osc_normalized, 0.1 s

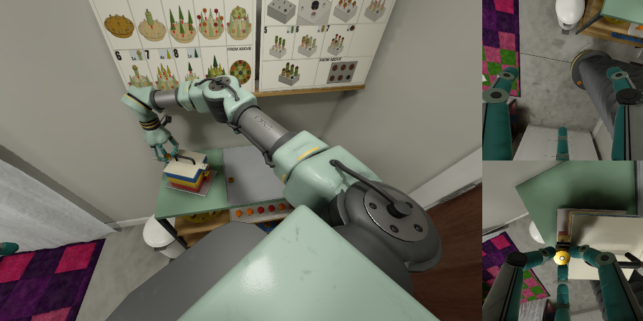R 638 -102 150, 1 -1 -100, -99 -14 -1, 24, tips 0 -21 146, 18 9 146, -17 10 145. L 369 289 336, 0 0 -100, 19 -98 0, 142, tips 0 82 147, 71 -41 147, -71 -41 147. Base. Head -39 48. Camera 88 -48 632, 52 -42 -75, -63 -78 0

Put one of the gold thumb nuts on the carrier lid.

[-0.002, -0.001, 0.020, 0.003, 0.001, 0.018, 0.63, 0.000, 0.000, 0.000, 0.000, 0.000, 0.000, 0.001, -0.001, 0.008, 0.000, 0.000, 0.000, 0.000, 0.000, 0.000, -1.00, 0.000, 0.000, 0.000, 0.000, 0.000, 0.000, 0.000, 0.000, 0.000, 0.000, 0.000, 0.000, 0.000, 0.000]
